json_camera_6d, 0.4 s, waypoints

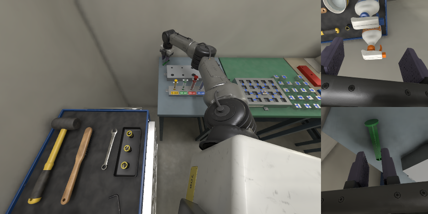R 41 -396 873, -10 43 90, 78 60 -21, 24. L -325 349 -83, 0 51 86, -32 82 -48, 94. Base. Head -71 60. Camera 605, 0 -51 -86
{"right": {"position": [0.041, -0.396, 0.873], "rotation": [0.622, -0.676, 0.395, 0.777, 0.595, -0.206], "gripper": 0.024}, "left": {"position": [-0.325, 0.349, -0.083], "rotation": [0.946, 0.280, -0.164, -0.324, 0.816, -0.479], "gripper": 0.094}, "base": [0.000, 0.000, 0.000], "head": [-1.240, 1.040]}

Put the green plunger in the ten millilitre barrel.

{"right": {"position": [0.041, -0.378, 0.904], "rotation": [0.622, -0.677, 0.393, 0.777, 0.595, -0.205], "gripper": 0.024}, "left": {"position": [-0.325, 0.349, -0.082], "rotation": [0.946, 0.280, -0.165, -0.324, 0.816, -0.478], "gripper": 0.094}, "base": [0.000, 0.000, 0.000], "head": [-1.239, 1.040]}
